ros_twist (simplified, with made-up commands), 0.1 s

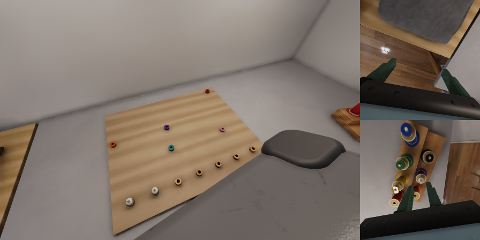R 86 -847 134, 1 0 -100, -100 -7 -1, 30. L 351 507 181, 0 0 -100, 0 -100 0, 110. Base. Head -30 50. Camera 207 -39 418, 56 -32 -77, -50 -87 0

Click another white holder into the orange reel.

right_twist: {linear: {x: 0.095, y: 0.098, z: 0.111}, angular: {x: -0.05, y: 0.00, z: 0.33}}
right_gripper: {position: 0.030}
left_twist: {linear: {x: 0.000, y: 0.000, z: 0.000}, angular: {x: 0.00, y: 0.00, z: 0.00}}
left_gripper: {position: 0.110}
cmd_vel: {linear: {x: 0.000, y: 0.000}, angular: {z: 0.00}}
head: {pan: 0.00, tilt: 0.00}
